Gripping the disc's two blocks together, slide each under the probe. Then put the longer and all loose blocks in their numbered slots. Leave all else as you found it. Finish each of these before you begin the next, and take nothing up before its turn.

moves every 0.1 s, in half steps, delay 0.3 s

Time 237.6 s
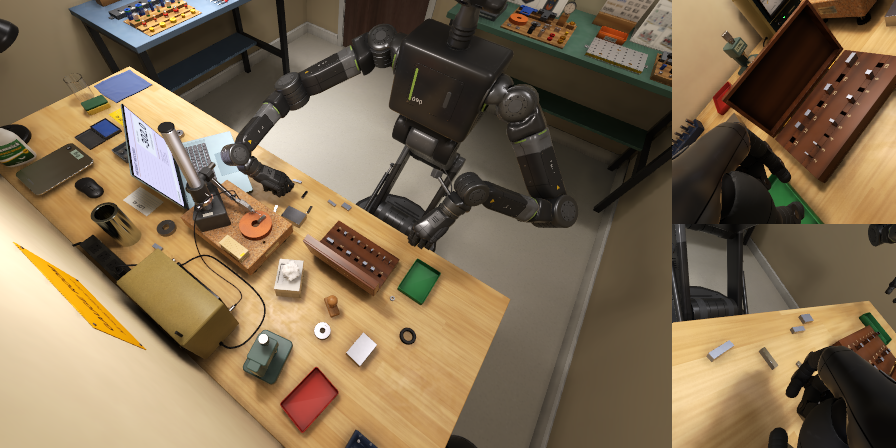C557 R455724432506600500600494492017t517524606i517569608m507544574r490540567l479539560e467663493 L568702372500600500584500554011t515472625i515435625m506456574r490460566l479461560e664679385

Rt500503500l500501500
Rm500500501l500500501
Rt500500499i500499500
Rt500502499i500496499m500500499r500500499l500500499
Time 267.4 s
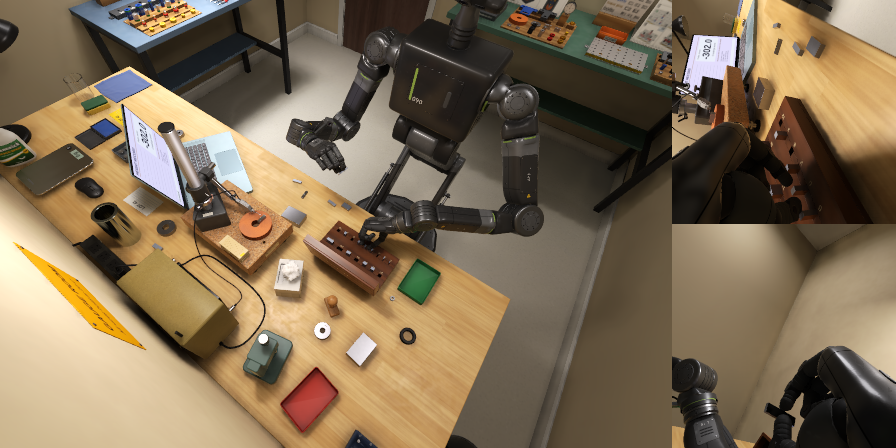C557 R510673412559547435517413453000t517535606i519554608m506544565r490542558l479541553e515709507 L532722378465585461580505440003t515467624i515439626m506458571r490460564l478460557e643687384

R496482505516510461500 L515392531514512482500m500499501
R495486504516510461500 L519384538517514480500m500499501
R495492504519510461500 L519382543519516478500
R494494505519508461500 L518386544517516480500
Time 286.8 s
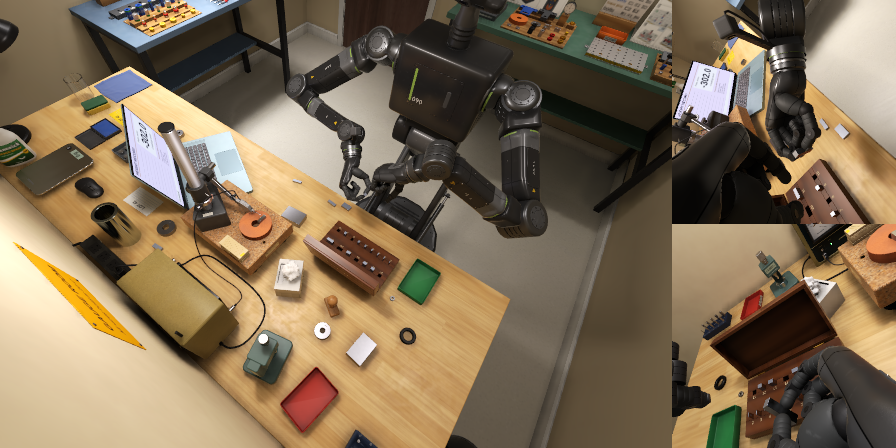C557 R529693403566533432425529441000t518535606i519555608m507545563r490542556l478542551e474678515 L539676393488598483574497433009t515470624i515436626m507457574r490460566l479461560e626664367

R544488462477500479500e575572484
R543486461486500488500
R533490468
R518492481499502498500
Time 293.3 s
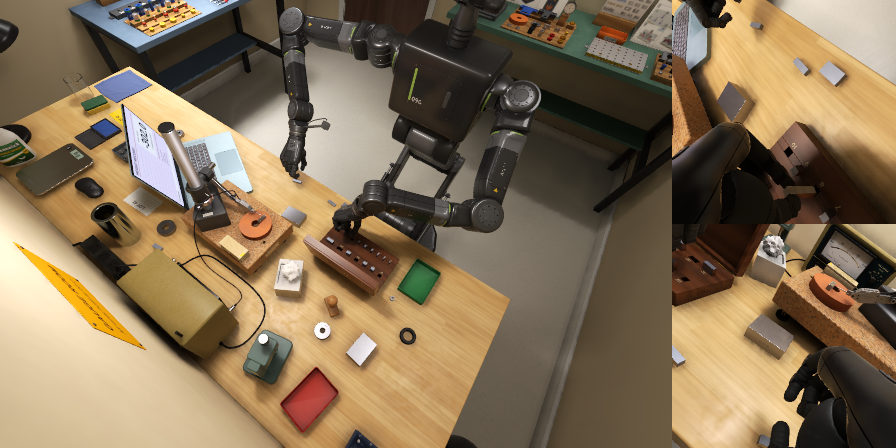C557 R472720450509599490463494407010t517528606i517565608m506543574r490540566l479539560e468638547 L518718387508595469574473438000t515464624i516445626m507456566r490459559l479460554e605674377

hold
hold
hold
hold
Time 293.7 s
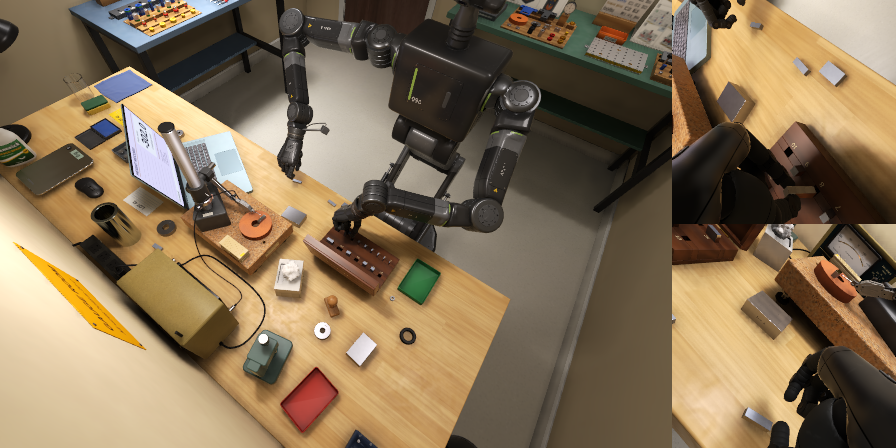C557 R467724454499600494467494406010t517528606i517565608m506543574r490540566l479539560e468639547 L518718387509595469574473438000t515464624i516445626m507456566r490459559l479460554e605674377

hold
R502498499
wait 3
R504508499 L502500499
R504522499 L502502499
R504536499 L503506498500498500500
R502542499500502503500 L503506498
R503540498
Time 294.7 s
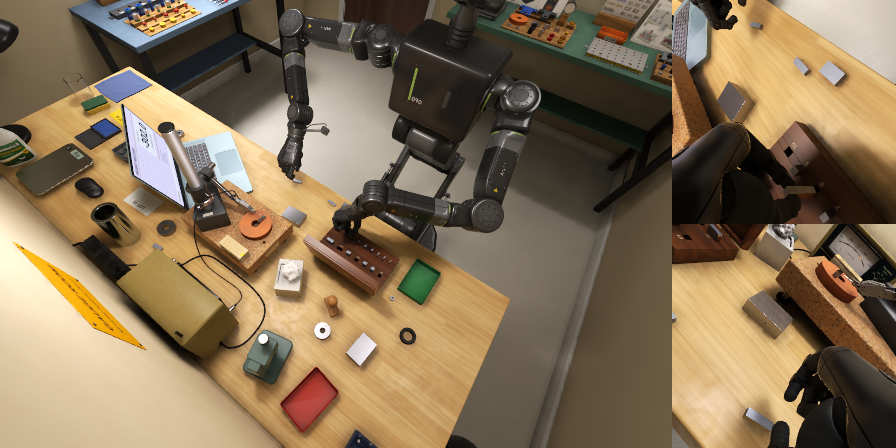C557 R468725453499600494467494406010t517528606i517565608m506543574r490540566l479539560e468639547 L518718387508595469574473438000t515464624i516445626m507456566r490459559l479460554e605674377

R503532500
R503522500500500500500 L500500500
R501514502
L497502500
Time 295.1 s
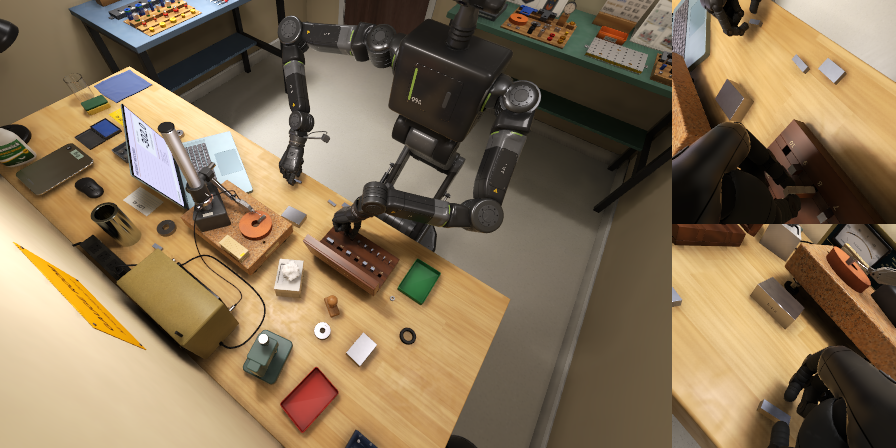C557 R468733453498600494466494406010t517528606i517565608m506543574r490540566l479539560e467643544 L518719386509595469574473438000t515464624i516445626m507456566r490459559l479460554e606675377

Rt500502501i500497500 L497502500
R502500499t500504501i500495500 L497504500
Ri501495500 L498502501501500502500
Rt501503500i501495500 L503502500502498509500
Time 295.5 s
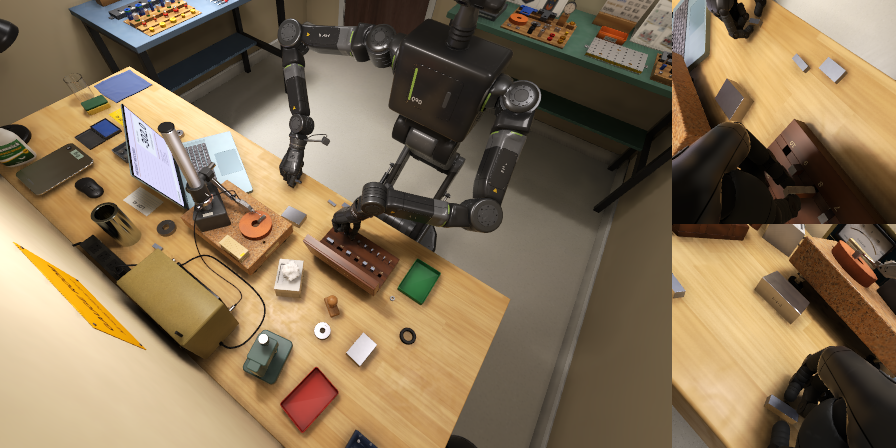C557 R468736453498600494466494406010t517529606i517565608m506543574r490540566l479539560e467644543 L517720386509595469574473438000t515464624i516445626m507456566r490459559l479460554e605675377

Rt501502500i501495500 L507498500502496519500
Rt500502501i500495500 L513500500499494526500
Rt500503501i500495500 L514500502497496530500
Rt500499500i500499499 L516500501497496532500t502495499m500499500
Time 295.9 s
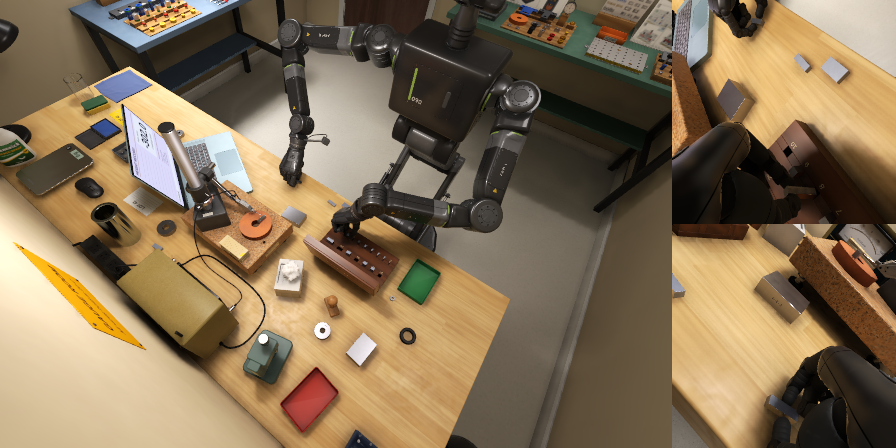C557 R468736453498600494466494406004t517532606i518560608m506543574r490540566l479539560e467645543 L517720386507595470575475439000t515464624i516445626m507456566r490459559l479460554e606676378

Rt501501499i501498498m500500499r500500499l500500499 L516500501497496532500
Rt501503498i501496497m500500497r500500497l500500497 L516502501495498531500
Rt501505498i501495497 L513500500496498528500
R503494500m500500497r500500497l501500497 L509500498498500517500
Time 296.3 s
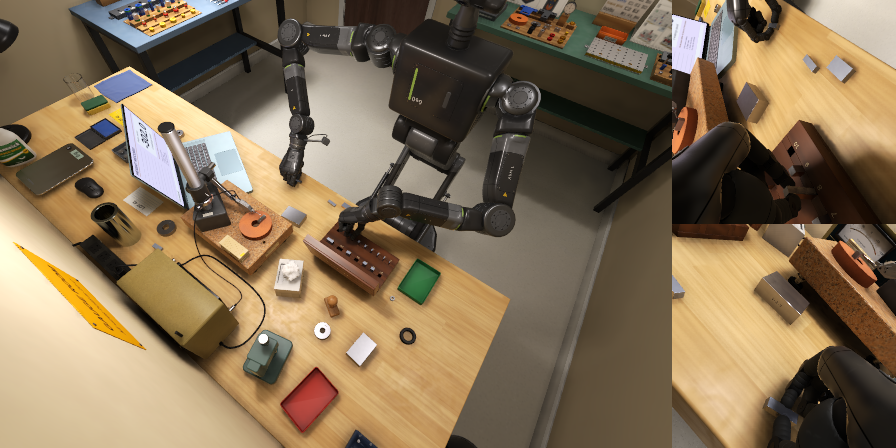C557 R468736453498600494466494406001t517534606i518556608m506543574r490540566l479539560e467645543 L518720386490594469580489441000t515464624i516445626m507456566r490459559l479460554e617680378

R502490499t500505498i501494497m500500497r500500497
R502482499m500500497l501501498
R500476500i501493497m500500497r500500497l500501498
R500460500m500500497l500500498
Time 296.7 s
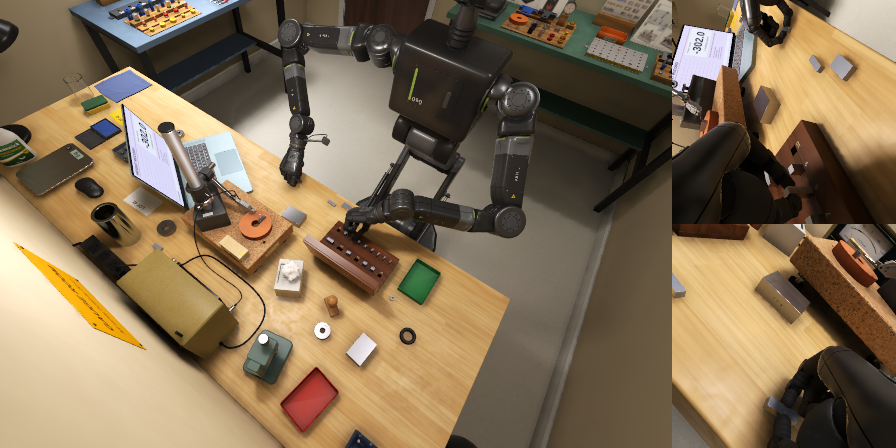C557 R468736453498600494466494406000t518535605i519556607m506543571r490540563l479539557e467645543 L520721386474591466582502443000t516465624i516446626m507456566r490459559l479460554e627684380

R502448499m500500497r500501497l500500498 L503498500
R502448499
R503460500m500501497r500501498l500501498
R503476500 Lt500494498
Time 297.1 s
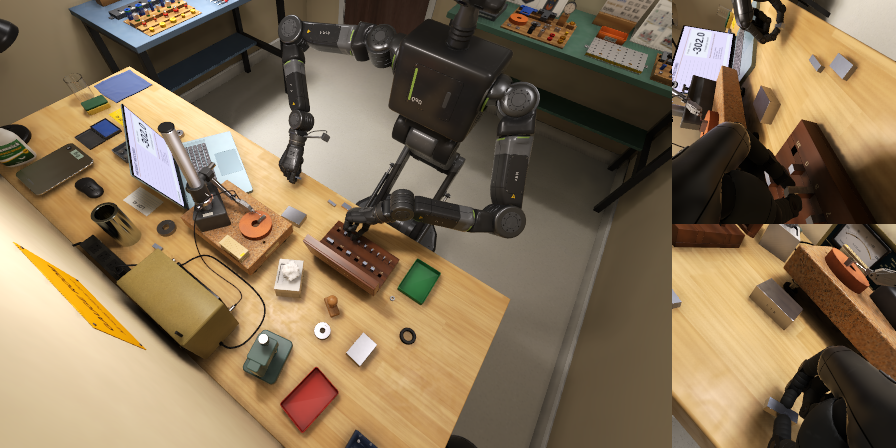C557 R468732453498600494466494406000t517535606i519556608m506543567r490540559l479540554e467642544 L520721386474590466582502442000t516465624i516446626m507456566r490459559l479460554e627684380

hold
Rm500501499r500501499l500501499
hold
hold
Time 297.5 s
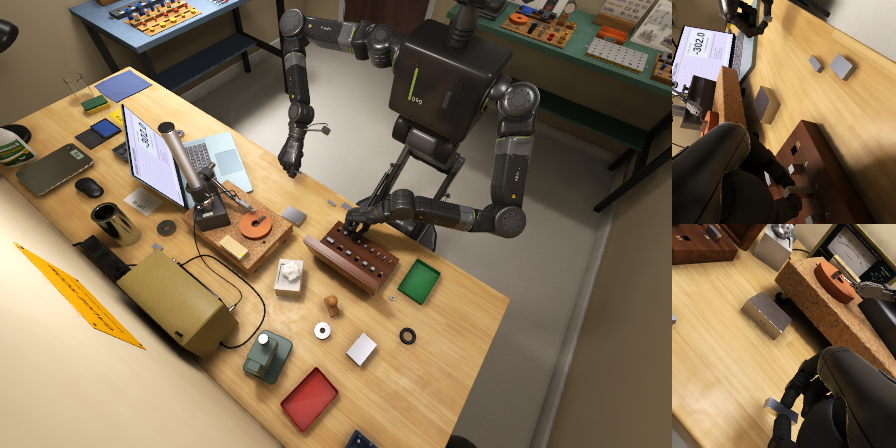C557 R468724453498600494466494406000t517535606i519556608m506544563r490541557l478541551e468639547 L520721386474590466582502442000t516464624i516445626m507456566r490459559l479460554e627684380

R508492494498502494500 L504502502498500504500t501490497i502510496r499499499l500500499
R513482488496504488500 L506506501498500507500t501489496i502512495m500500498r499499498l500499498
R525468479492508479500 L507512500t501488496r500499498
R536458471489510471500 L504512499t500491497i501509497
R545456464487512465500 L503510500t500497499i501503499m500500501r500500501l500501501
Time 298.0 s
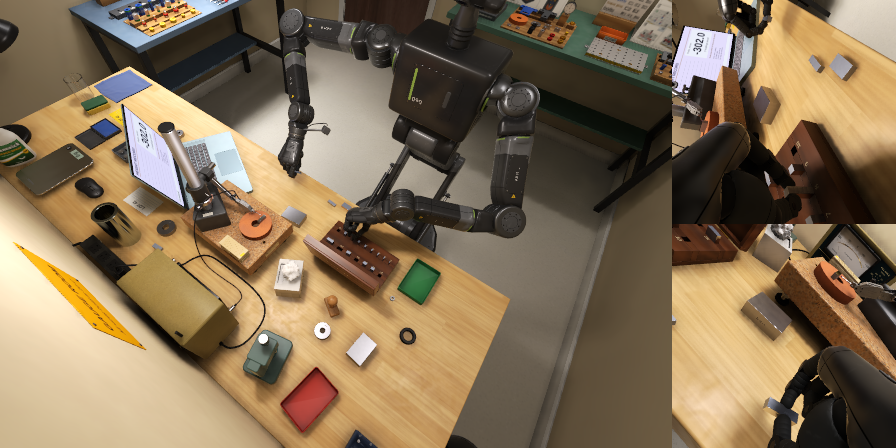C557 R468724453499600494466494406001t517535606i519556608m506545563r490542556l478542551e468639547 L520721387473590466582502442000t516464624i516446626m507456566r490459559l479459554e628684380

R550460460484514462500e494496489 Lt500501500i500499500
R553466458484514462500e492500483 L502502499t500502500i500499500
R558468457484514462500e491502482 Lt500502500i500499500
R558472457485514464500 L502500499501500502500t500502500i500498500
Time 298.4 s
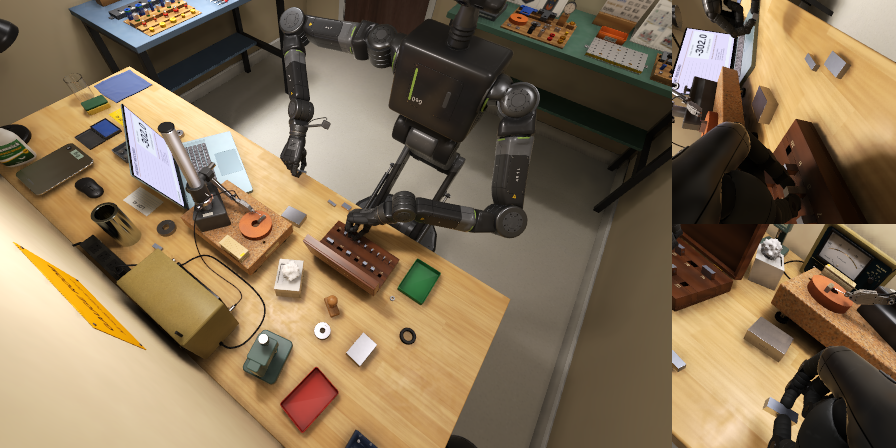C557 R475717448516598486459494409001t517535606i519556608m506545563r490542556l478542551e468638547 L520723387471589465582504442000t515464624i516445626m507456565r490458558l478459552e629686381

R557472455485514464500 L503498500t501503500i500497500
R557474455484514462500 Lt500502500i499495500m500500502r500501501l501500501
R559476456484514462500 L502494499t500500501m500502504r500501504l501501503
R559476456485514464500 Lt500499500r500501504
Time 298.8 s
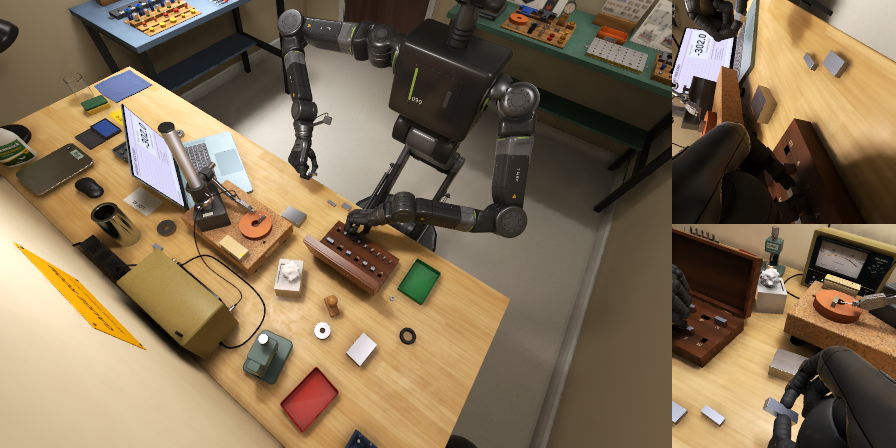C557 R486710439538589474449496414001t517535606i519556608m506545563r490542556l478542551e467639544 L520723387471589465581504442003t515467624i516444626m507455566r490458559l478460553e629686381

R559476456485514464500 L502494499m500501503r500500502
R558478454484514462500 L503484500r500500502l500500502
R559480456484514462500 L503468500t500502500i500498500m499500502r500500502
R559480456485514464500 L506448501504502495500t500504500i500496499m499500502r500500502l500500502
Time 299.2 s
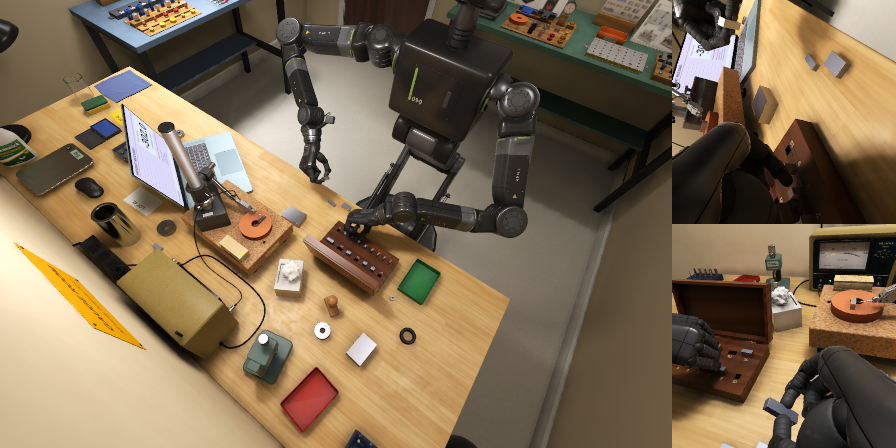C557 R498705430555574461441501419001t517535606i519556608m506545563r490542556l478542551e465644539 L520723387471589466582504442005t515468625i516439626m507457569r490459562l479461556e630685381

R561480455485514464500 L511430502510504490500i500497500m500500502r500500502l500500502
R563480454484514462500 L525408507515506484500m500499502
R563482454484514462500 L537394510522508479500i499499500r500501501
R563482454484514462500e543594471 L545382514524510475500
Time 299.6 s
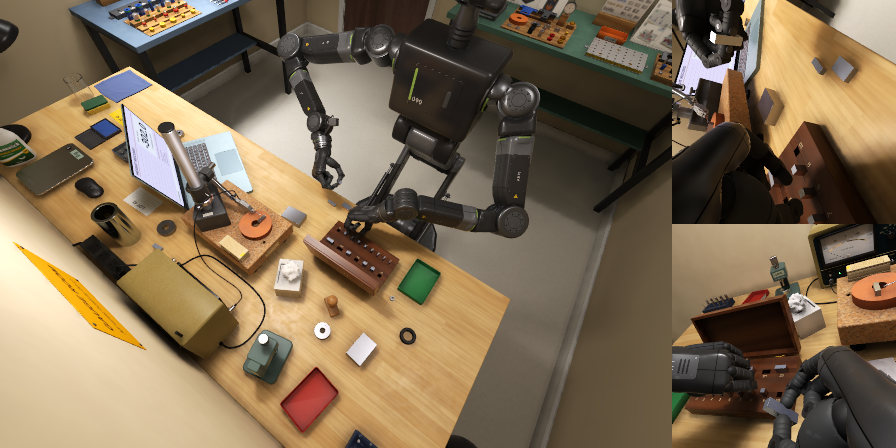C557 R509701420567553449435509424001t517535606i519556608m506545563r490542556l478542551e466655535 L521718387472590466581504442007t515469624i516438625m506457572r490459564l479461558e629684380

R561482452485514464500 L549384516525510474500
R561482452485514464500 L549388516524508475500
R563482451485514464500 L548394514524508475500
R563482448489514468500 L538416511517508480500
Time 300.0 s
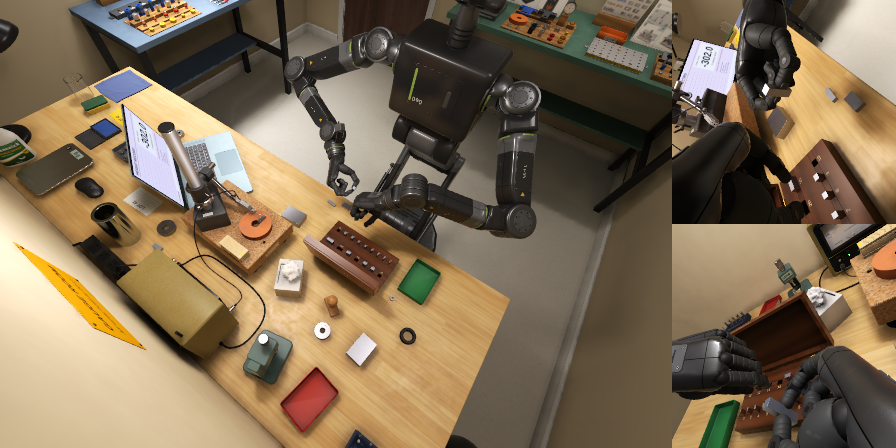C557 R520697412572532439432517429001t517535606i519556608m506545563r490542556l478542551e473672529 L526702388480595477579502439011t515471624i515435625m506456574r490460566l478461559e626674372

R565480444491510474500e577578446 L529442509512506486500
R555482449494506485500e554550445 L516470505507502492500
R540486463
R521492482
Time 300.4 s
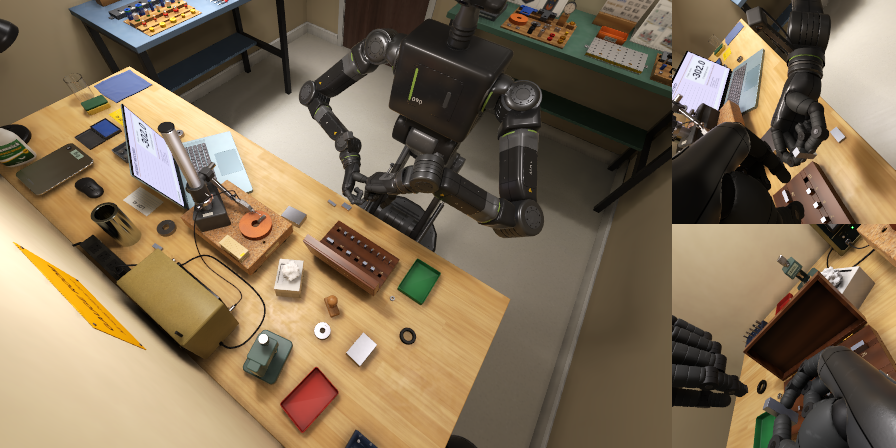C557 R533692400571506430431528433001t517535606i519556608m506545563r490542556l478542551e486691522 L536679392497600493575498434011t515471624i515435625m506456574r490460566l478461559e623663367

hold
hold
hold
hold
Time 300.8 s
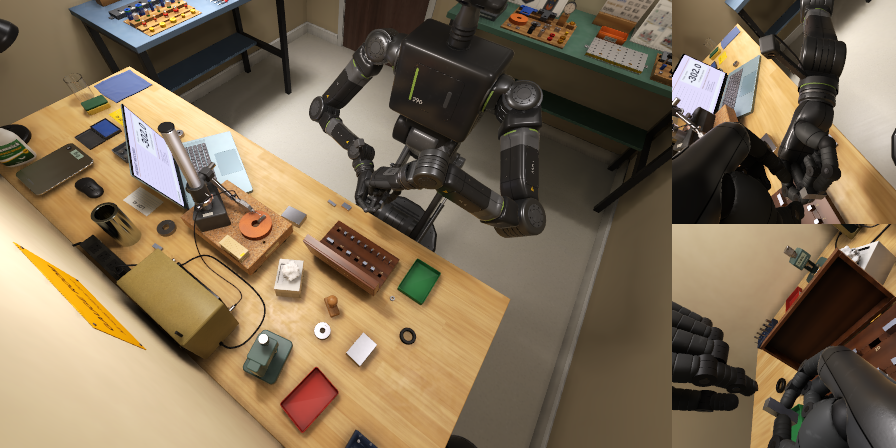C557 R541689392569499428432531434001t517535606i519556608m506545563r490542556l478542551e494698513 L539676393500600496574498433011t515471624i515435625m506456574r490460566l478461559e622661366

R500498500
hold
R498500501
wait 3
R500498500 L500508503500498500500
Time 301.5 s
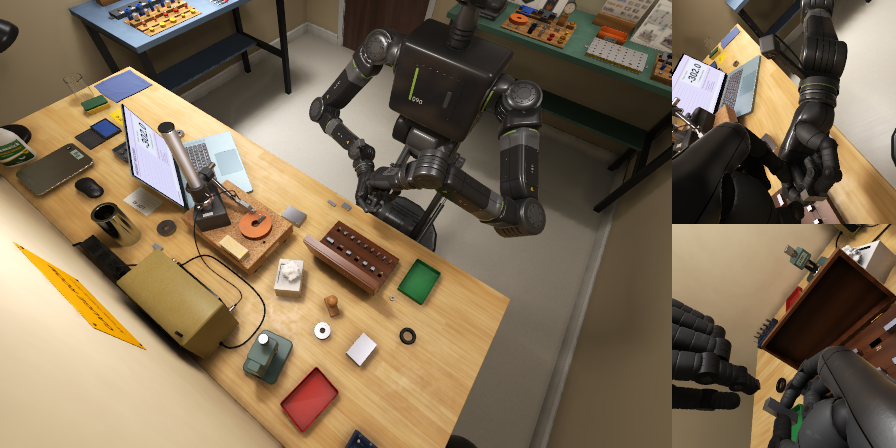C557 R541690392569499428432531434001t517535606i519556608m506545563r490542556l478542551e494698513 L539676393500600496574498433011t515471624i515435625m506456574r490460566l478461559e622661366

L500520503
L501528502499496498500
L502530503
L502524503
L502518503500498500500t499498500i500502500
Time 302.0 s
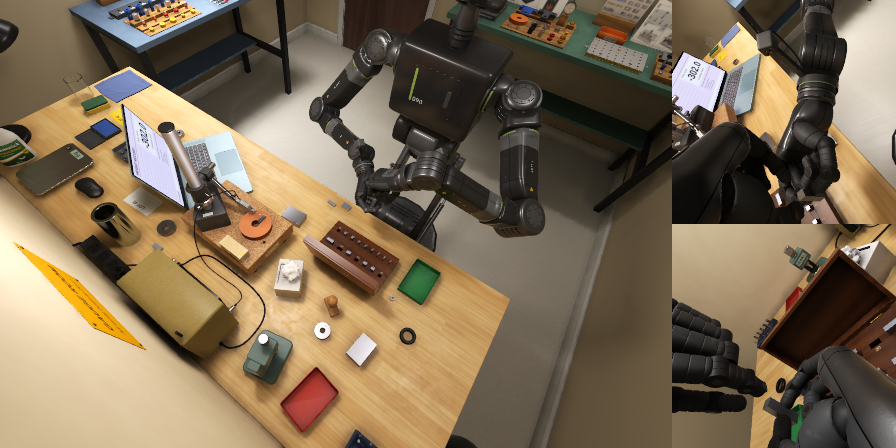C557 R541690392569499428431531434001t517535606i519556608m506545563r490542556l478542551e494698513 L538678393500600496575498434011t515471624i515435625m506456574r490460566l478461559e623662367

L501510502t500496500i501504500
L501506502t500496500
Lt500496500i500504500
L501500502t500497500i500504500
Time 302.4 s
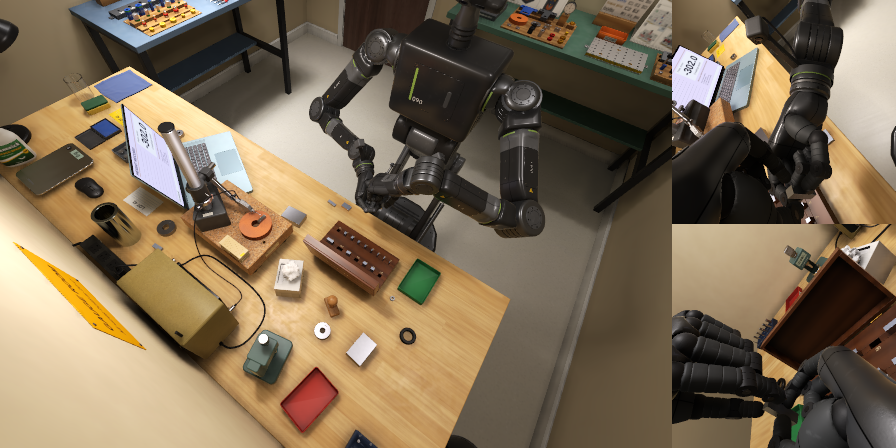C557 R541690392569499428431531434001t517535606i519556608m506545563r490542556l478542551e494698513 L539683393501600496576497435010t515471624i515436625m506456574r490460566l478461559e624664368

L501500502t500497500i500504500
L501502502t500496500i501505500
Li501505500
Lt500499499i500502499
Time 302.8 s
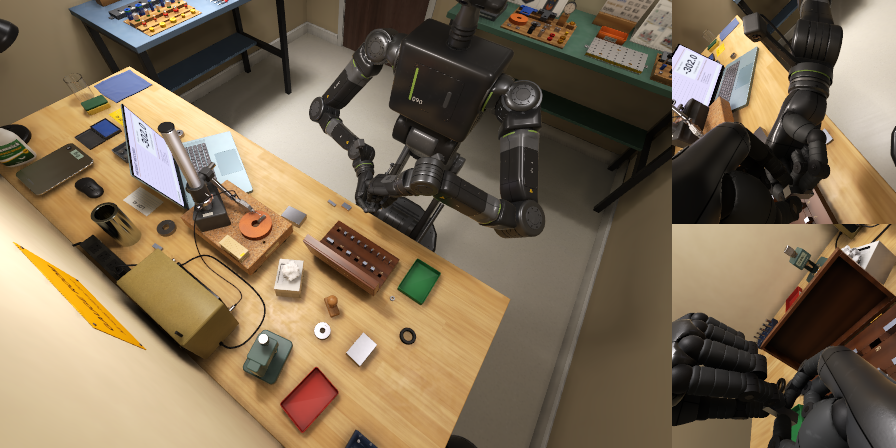C557 R541690392569499428431531434001t517535606i519556608m506545563r490542556l478542551e494698513 L539684393501600496576497435002t515466624i516441625m506456574r490460566l478461559e625665368

Lt501495498i501506497m500500499r500500499l501500499
Lt501490497i501509496m500500497r500500497l501500497
Lt501489497i502510497
Rt501503499i501497499 Lm500500497r500500497l501500497
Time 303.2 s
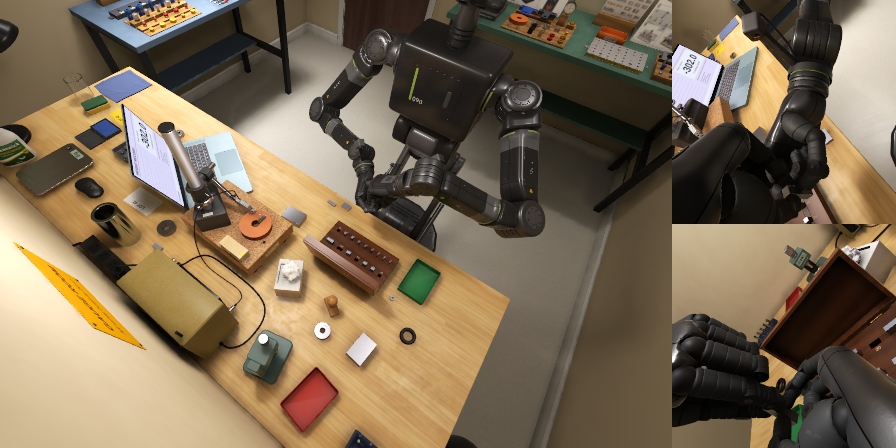C557 R541690392569499428431531434001t517535606i519556608m506545563r490542556l478542551e494698513 L539684393501600496576497435000t515465624i516443626m506456574r490460566l478461559e625665368

R500498503501500502500t500499500i500499500 Lm500500497r500500497
Ri500501500 Li501510496m500500497r500500497l500500498
R500498500502500503500t500498500i500502500 Lm500500497r500500497l500500498
R500498500t500498500i500503500
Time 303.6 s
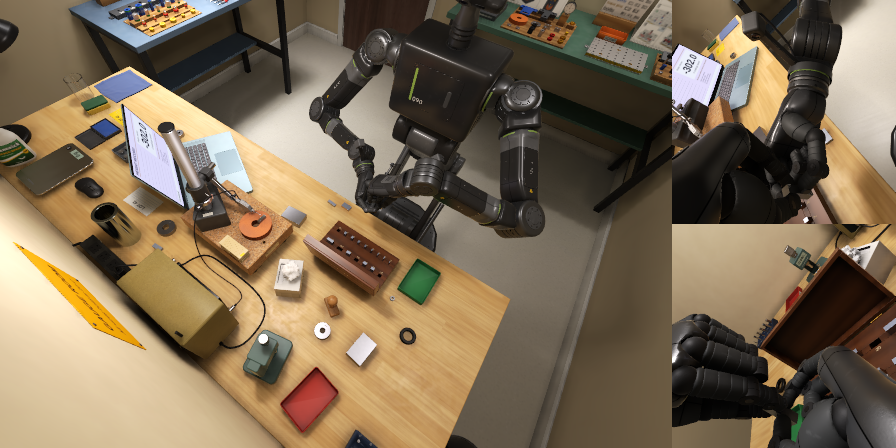C557 R541690392569499428431531434001t517535606i519556608m506545563r490542556l478542551e494698513 L539684393501600496576497435000t515463624i517444625m506456571r490460563l479461556e625665368

R501498502502498503500t500497500i499503500 Lm500500497r500499497l500499498
R501498502t500494501i499508499m500499504r500500503l500499503
R501498502502498503500t500497500i499507499m500498507r500499504 Lm500500497l500499498
R501498502m500498507r500497505l501498506
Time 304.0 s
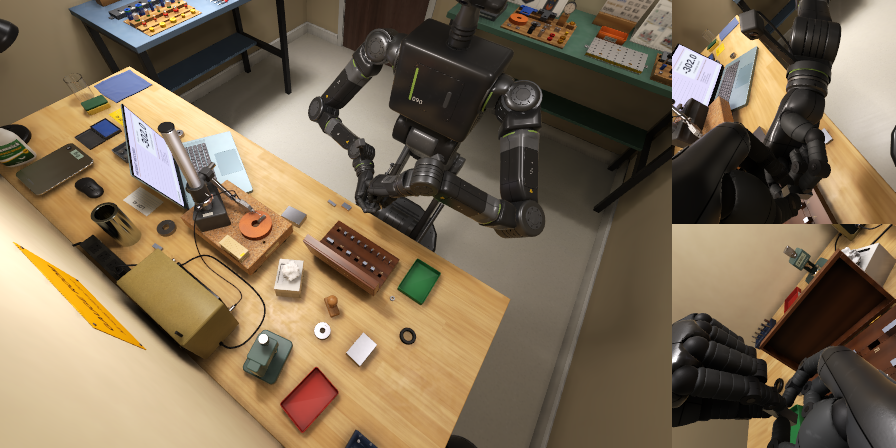C557 R541690392569501428431531435005t517532606i519558609m506545563r490542556l478542551e493698512 L539684393501600496576497435000t515463624i516444625m506456567r490460559l479460554e625665368

Rm500500506r500499505l500499504 Lm500499498r499499499l500499499
R495498506503500500500m500500505r500500504l500500503 L498500501500498500500
R485498516r500501503l500500502 L493502500502492499500
R473498530504498505500r500500502 L486508501502482499500r500498499
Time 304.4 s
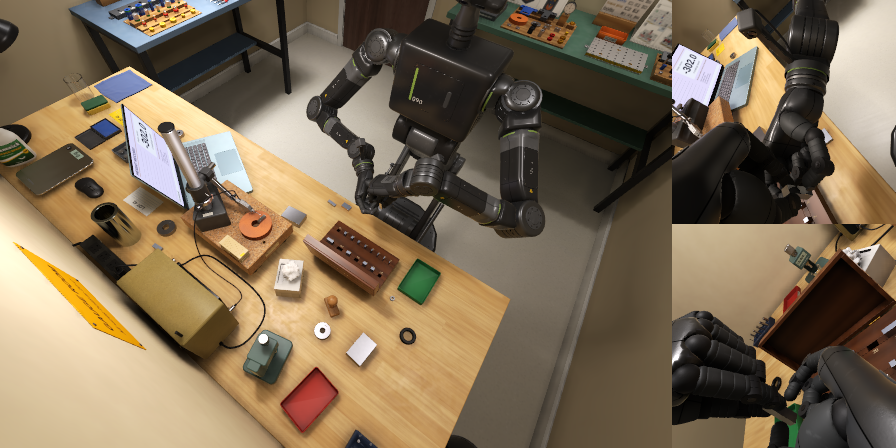C557 R541690392570503429431531434011t517528606i518566608m506543570r490540561l478539556e492697512 L539684393501600496576497435000t515463624i516444625m506456564r490459557l478459551e625665368

R464500542506498511500r500500502l501500501 L478516501500472497500
R463502545512496519500l501500501 L471520501499464496500
R468508541517494527500e437436519 L468522501501458494500
R474512539522492533500 L468524501500456497500
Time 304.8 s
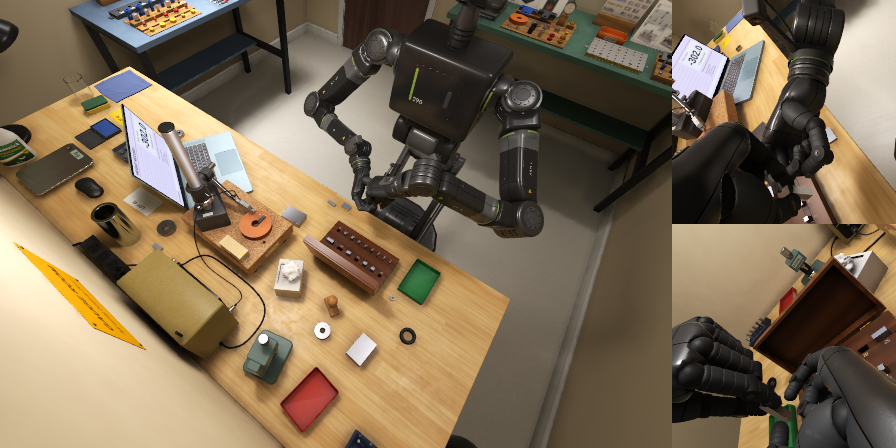C557 R538690396570506429431531435011t517528606i518566608m506543574r490540565l478539558e489694515 L537685393502600497581497441000t515463624i516444625m506455563r490458556l478458551e624666368

R476514538523492535500 L470526500500458497500
R480516537523492535500 L472524499500458497500
R483518538522494533500 L472524499499458496500
R485520536523494535500 L471524501499458496500
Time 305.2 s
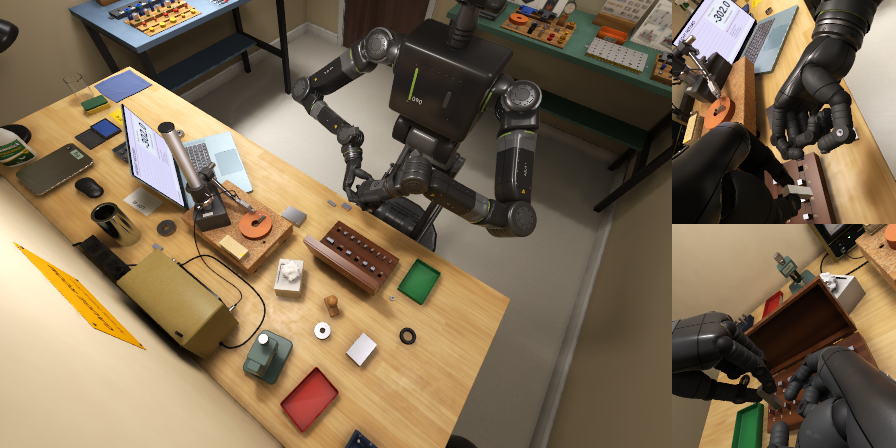C557 R531693405570528434428526435011t517528606i518566608m506543574r490541566l479539559e478683519 L531690393506600498594494466000t515463624i516444625m506455563r490457556l478458551e621668370

R485520536523492535500 L471526501499458496500
R485520536525492534500e478466491 L473526500500458497500
R486522535525492534500e482470489 L472526499500458497500
R488522534522494533500e488480487 L473526497501458494500
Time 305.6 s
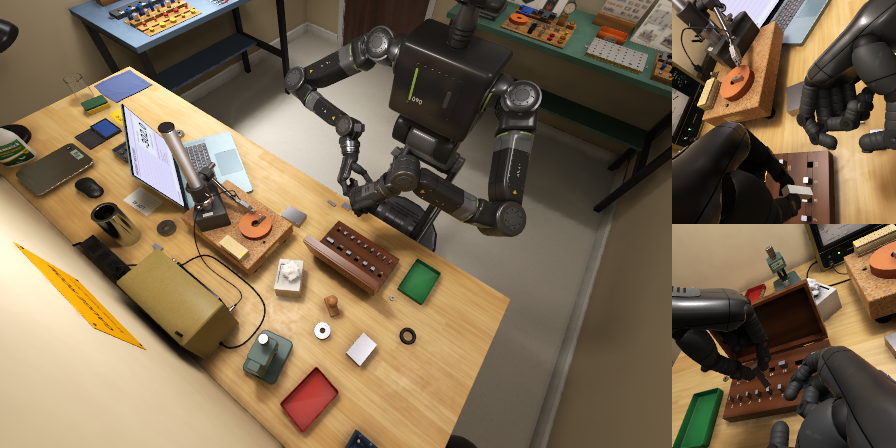C557 R527698412563553443426519436011t517528606i518566608m506543574r490541566l479539559e472674520 L525695393509600501599491493000t515463624i516444625m506455563r490457556l478458551e617671372

R488524534523492535500 L473526500501458494500
R488524534523492535500 L473528500499458496500
R488522534523492535500 L476528501500460497500
R489524536523494535500 L477530499500458497500
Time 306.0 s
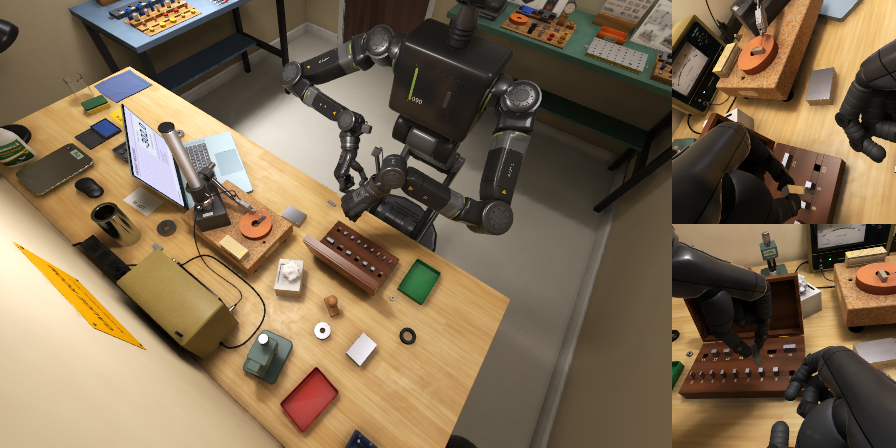C557 R524703419551574456425513435011t517528606i518566608m506543574r490541566l479539559e469669518 L519701393512599505597487522000t515463624i516444625m506455563r490457556l478458551e611674375

R491526534522494533500 L479528498499458496500
R492526533522494533500 L477530499499458496500
R491526532522494533500 L480532500499460496500
R491526532523492535500e504506465 L483534500500460497500
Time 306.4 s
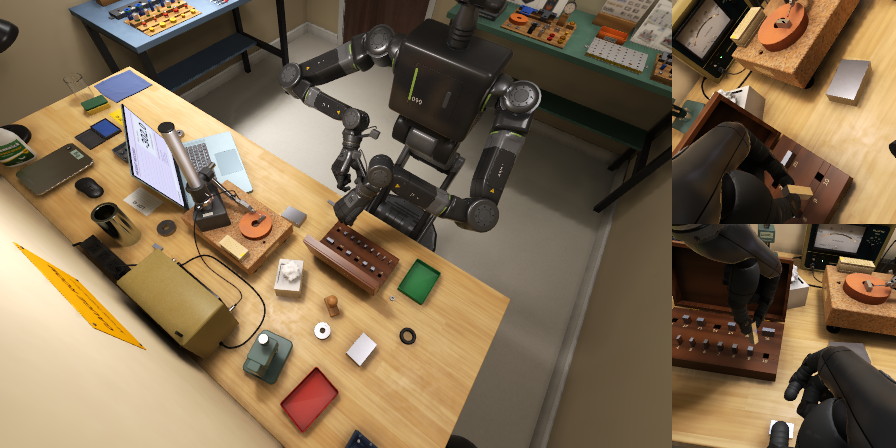C557 R520709427534590471426506433011t517528606i518566608m506543574r490541566l479539559e468668515 L514707393513599509586485548000t515463624i516444625m506455563r490457556l478458551e604677379

R492528533525492534500 L487532500500460497500
R491528534525494534500 L492528499500464497500
R491530534523494535500 L497520500500474497500
R492528533523494535500 L500512500500484497500
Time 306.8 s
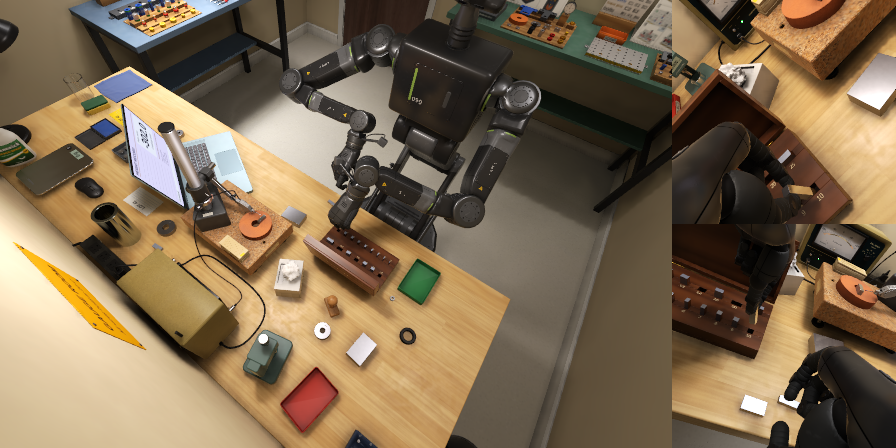C557 R518715434514598487429500430011t517528606i518566608m506543574r490541566l479539559e469670510 L510714393513598513569482570000t515463624i516444625m506455563r490457556l478458551e597680385

R494528532522492533500
R495524526519494528500
R497518520514496522500e508510477
R498510511510498513500
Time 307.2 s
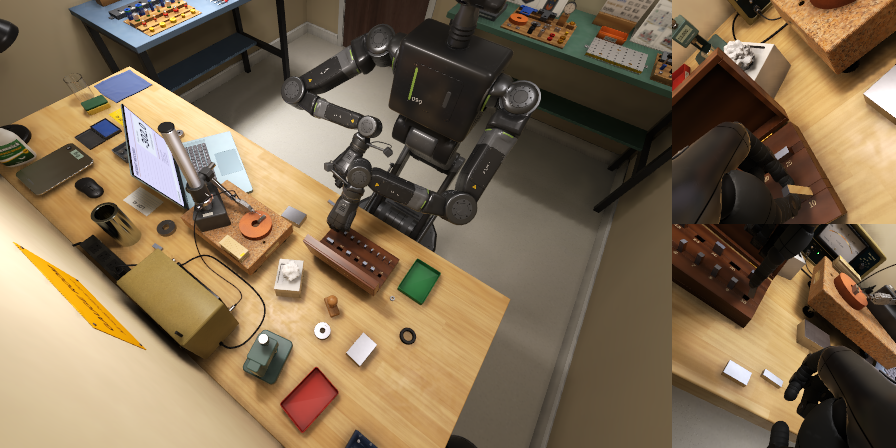C557 R515721441491600503432496426011t517528606i518566608m506543574r490541566l479539559e470673504 L509718393512598515557481580000t515463624i516444625m506455563r490457556l478458551e594682389

hold
R501500502
hold
hold
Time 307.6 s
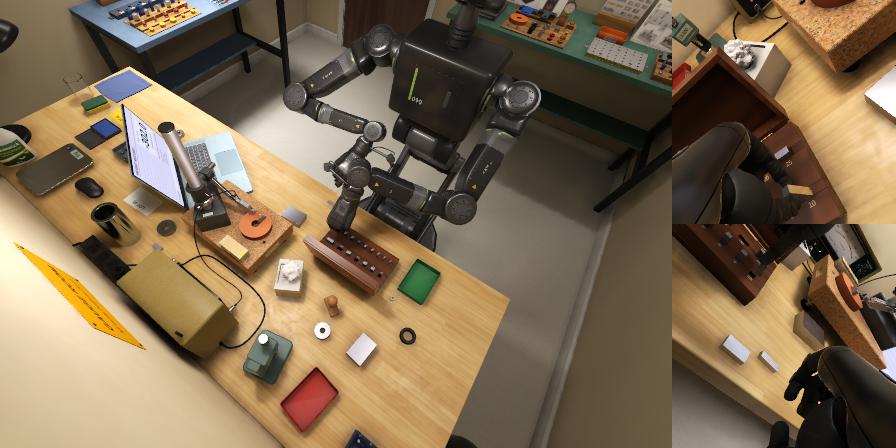C557 R513724445478597511435494424011t517528606i518566608m506543574r490541566l479539559e472675500 L509718393512598515557481580000t515463624i516444625m506455563r490457556l478458551e593682389

hold
hold
R504500499
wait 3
L503502500
R503496500 L504504499500498503500
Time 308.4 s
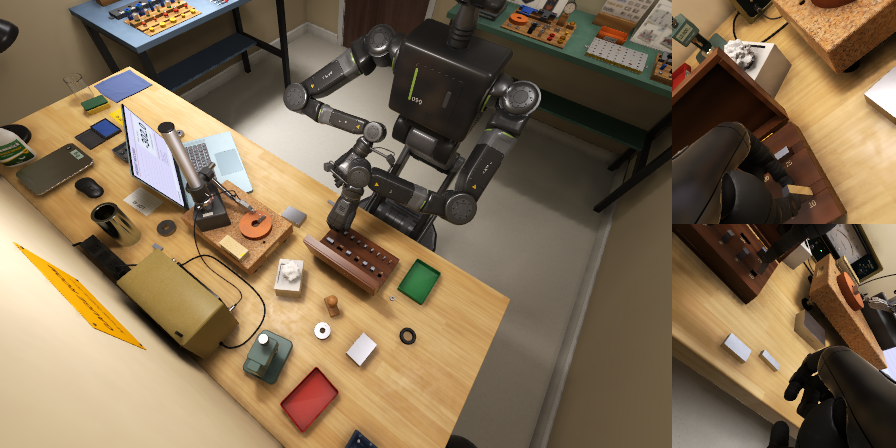C557 R513724445479597511435494424011t517528606i518566608m506543574r490541566l479539559e473676500 L509718393512598515557481580000t515463624i516444625m506455563r490457556l478458551e593682389

L504506499
L504506499500498503500e506500495
hold
L503500498t502490497
L502498496
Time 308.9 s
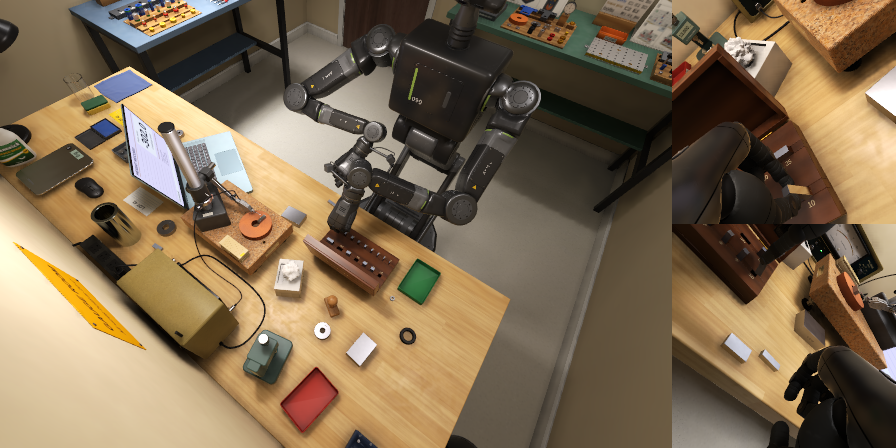C557 R513724445479597511435494424011t517528606i518566608m506543574r490541566l479539559e473676500 L509719393511598515556481581000t515463624i516444625m506455563r490457556l478458551e594682389

L504500495
L504502495
L504502495
L504502495
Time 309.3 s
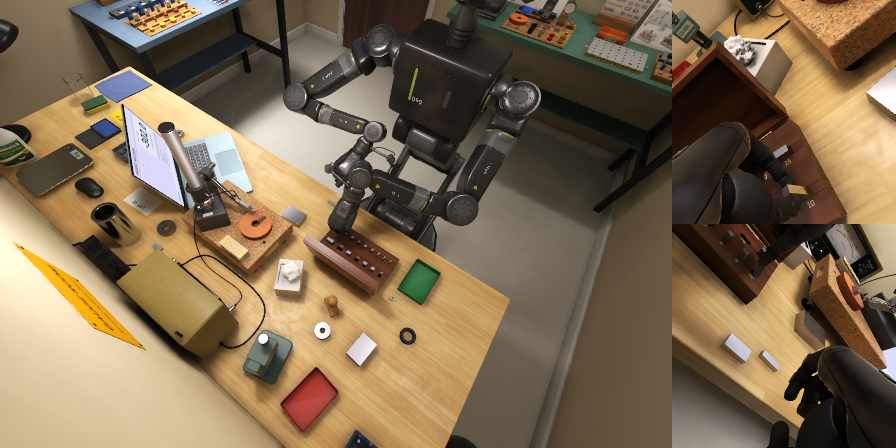C557 R513724445479597511435494424011t517528606i518566608m506543574r490541566l479539559e473676500 L509719393511598515556482581000t516463624i516444625m506455563r490457556l478458551e595682389

L504502495
L502500499492500496500
L498498504483502490500
L496498511474504485500
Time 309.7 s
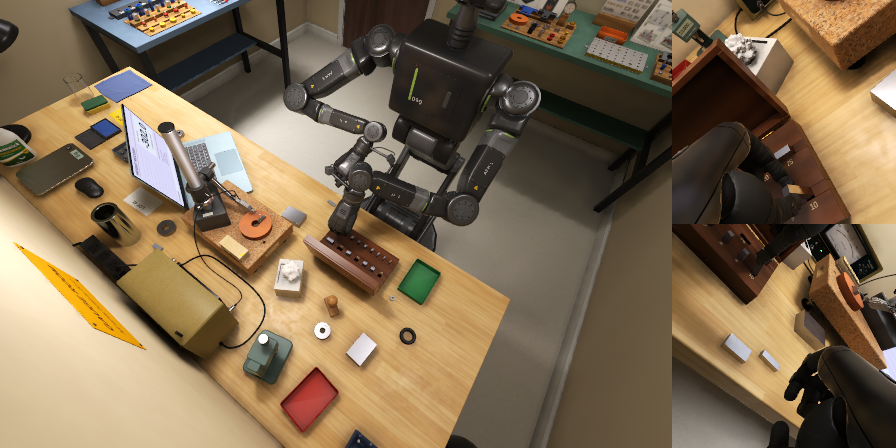C557 R513724445479597511435494424011t517528606i518566608m506543574r490541566l479539559e473676500 L510720392511598515556482581000t516463624i516444625m506455563r490457556l478458551e595682388

L495500514471504481500
L497500512471504484500
L498500511470504487500
L500502510476502491500
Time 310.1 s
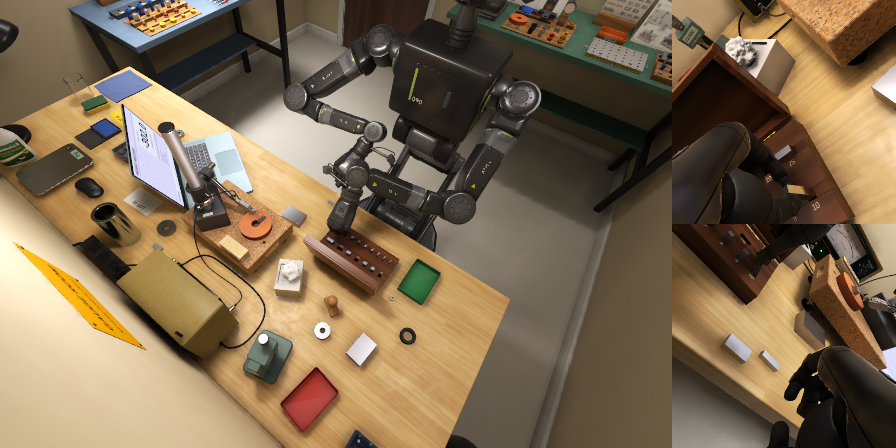C557 R513724445479597511435494424011t517528606i518566608m506543574r490541566l479539559e473676500 L509721392516598505556486582000t516464624i516444625m506455563r490457556l478458551e592681389

L499504508480500493500
L501502504488500497500
L501500502
hold
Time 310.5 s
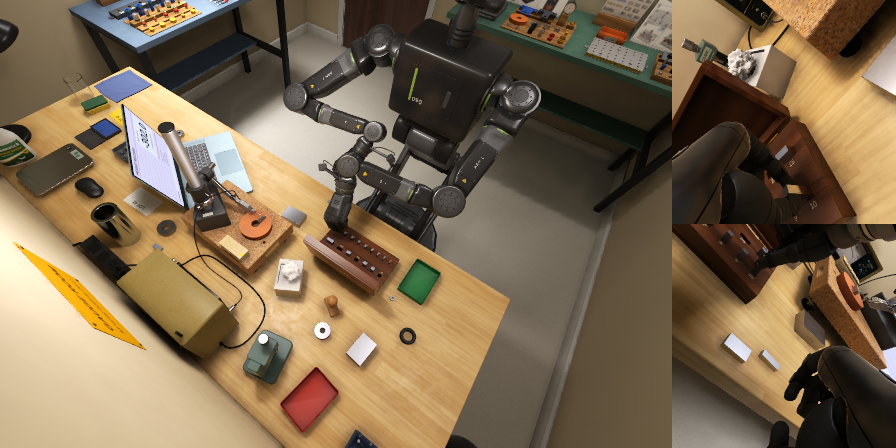C557 R513724445479597511435494424011t517528606i518566608m506543574r490541566l479539559e473676500 L509721393525596486557497582000t516464624i516444625m506455563r490457556l478458551e585679393

L503498500500500500500
hold
L501498502499500498500
L501500502496500498500e490488497
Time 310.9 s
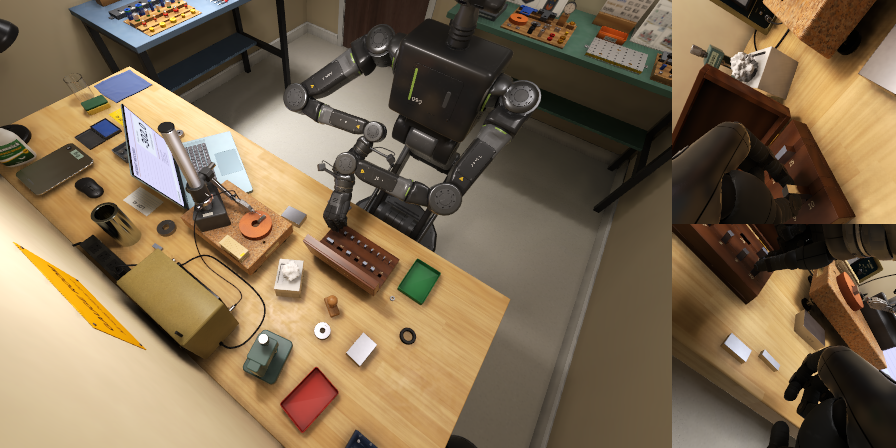C557 R513724445479597511435494424011t517528606i518566608m506543574r490541566l479539559e473676499 L509721394527594481557500582000t516464624i516444625m506455563r490457556l478458551e584679394

L500502503495500496500e486482495
L501504504495500496500e486482498
L501506504495500496500e489488498
L503508500e493490498
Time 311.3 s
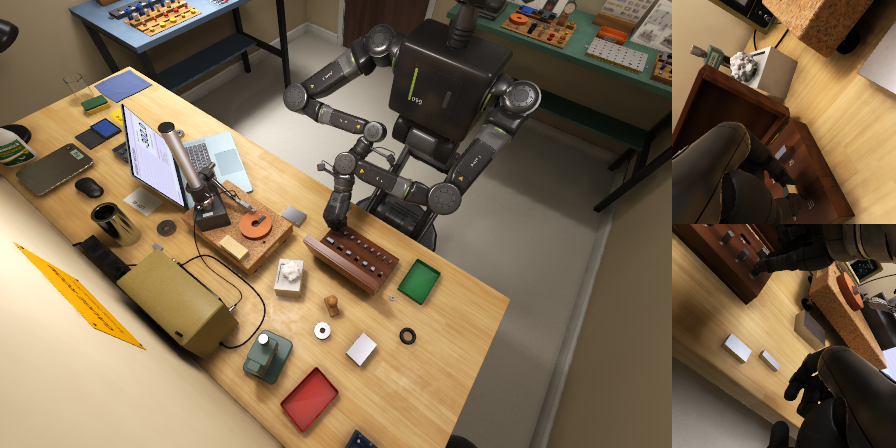C557 R513724445479597511435494424011t517528606i518566608m506543574r490541566l479539559e473676500 L509722394528594480557501582000t516464624i516444625m506455563r490457556l478458551e583678394

L503508500t501494498i501504498e496490495
Lt499500500i500501500e497488492
L503500500t500501500i500499500
Lt500502500i500499500
